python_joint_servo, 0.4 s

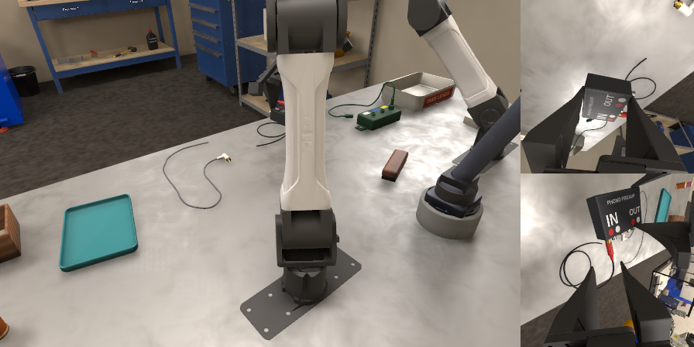R joints 20 42 54 72 46 15, 436 -31 145, -9 71 -70, -14 69 71, 35. L joints 38 18 82 66 83 -42, 366 76 126, 12 -24 -96, 98 18 8, 59. Camera -179 548 437, 67 -49 -56, -61 -79 -4
right.servo_j([0.344, 0.729, 0.936, 1.256, 0.798, 0.257])
right.gripper.move(0.035)
left.servo_j([0.658, 0.308, 1.438, 1.153, 1.454, -0.730])
left.gripper.move(0.059)

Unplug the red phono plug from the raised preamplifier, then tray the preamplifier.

right.servo_j([0.376, 0.729, 1.039, 1.133, 0.799, 0.312])
left.servo_j([0.658, 0.308, 1.438, 1.153, 1.455, -0.729])
left.gripper.move(0.049)
